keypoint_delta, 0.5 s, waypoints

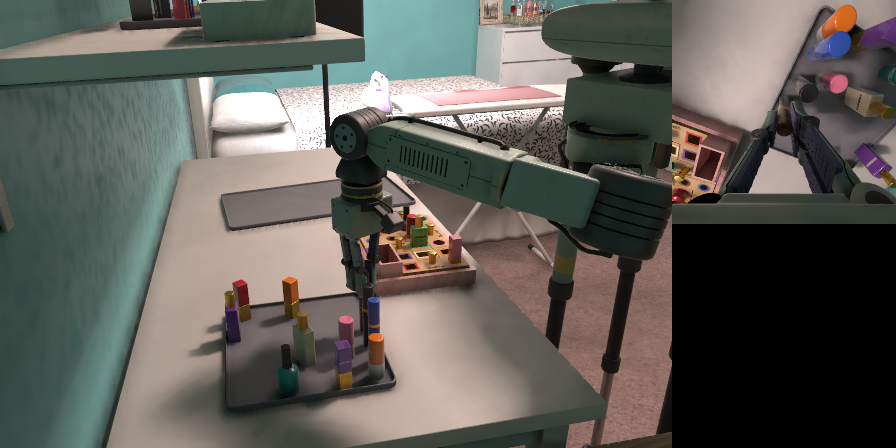R 28 443 796, 0 100 0, -81 0 -59, 16. Base. Camera 1344, -2 39 92, 100 4 0

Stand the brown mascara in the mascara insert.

R507459526495499497506499504 B500500500
